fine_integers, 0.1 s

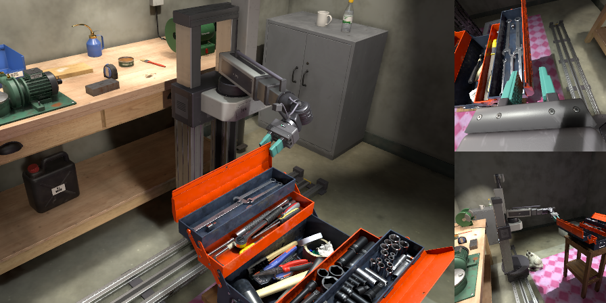R 520 -327 257, -1 -91 -41, -100 0 2, 33. Base. Camera 1247 -1286 950, -59 62 -51, 71 70 4
52016,-32706,25698,15219,-14971,9600,3261,0,0,0

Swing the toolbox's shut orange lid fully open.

50923,-32596,25318,14116,-16744,10531,3262,1,-6,0
